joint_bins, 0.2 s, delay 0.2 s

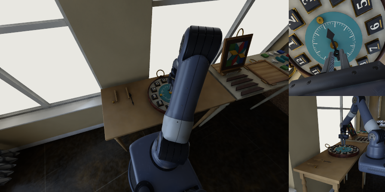R joints 31 42 90 1 49 -111, 449 -228 96, 0 1 -100, -98 17 0, 18. Torso joints 516. Base. Camera 10 130 734, 56 -18 -81, -30 -95 0

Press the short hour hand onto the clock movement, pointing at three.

128 128 127 128 129 126 1 128 128 128 128
